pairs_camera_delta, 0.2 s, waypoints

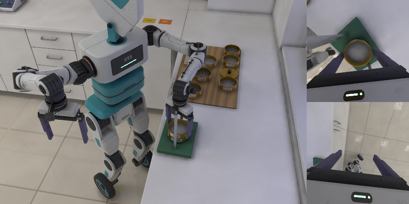R -322 133 1211, 3 73 68, -99 -8 13, 128. L 125 126 1594, 3 73 68, 72 46 -52, 118. Base. Camera 1265, -3 -73 -68

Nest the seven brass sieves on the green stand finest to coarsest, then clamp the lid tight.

R: rotation rx=+0.4 ry=-0.5 rz=-0.3 | L: position x=-1 y=-15 z=-14 rotation rx=+0.0 ry=+0.2 rz=+0.6 | base forward=+0 left=+0 turn_left=+0.0
